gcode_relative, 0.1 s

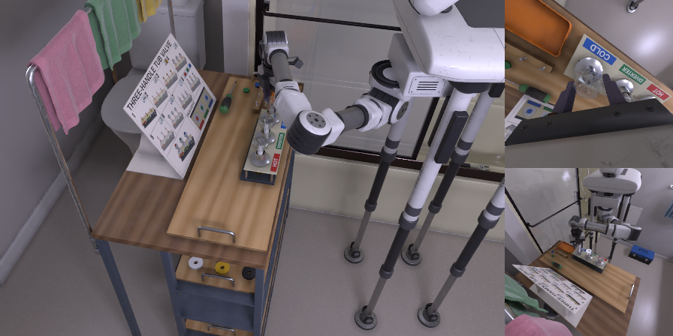R 574 -120 141, -1 0 -100, -55 83 0, 50. Camera 663 1103 1096, -2 -69 -72, -100 1 2

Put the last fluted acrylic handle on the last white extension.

G91 G1 X0.0 Y0.0 Z-0.4 A0.0 B0.0 C0.0 S44.4
